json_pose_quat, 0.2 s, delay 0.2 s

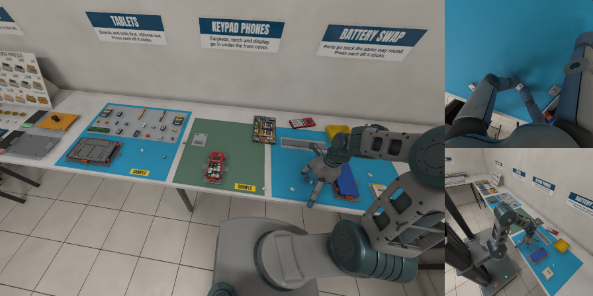R 370 -188 19, 0 0 -100, -32 -95 0, 14, tips 0 -16 157, 124 0 138, 0 17 158, -124 0 138. Base. Camera 13 171 694, 59 6 -81, 11 -99 0
{"arm": {"position": [0.370, -0.188, 0.019], "rotation": [0.002, 0.986, -0.164, 0.000], "gripper": 0.014, "thumb": [0.000, -0.016, 0.157], "index": [0.124, 0.000, 0.138], "middle": [0.000, 0.017, 0.158], "ring": [-0.124, 0.000, 0.138]}, "base": [0.000, 0.000, 0.000]}

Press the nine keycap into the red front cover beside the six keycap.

{"arm": {"position": [0.370, -0.189, 0.020], "gripper": 0.002, "thumb": [0.000, -0.010, 0.157], "middle": [0.000, 0.010, 0.158]}}
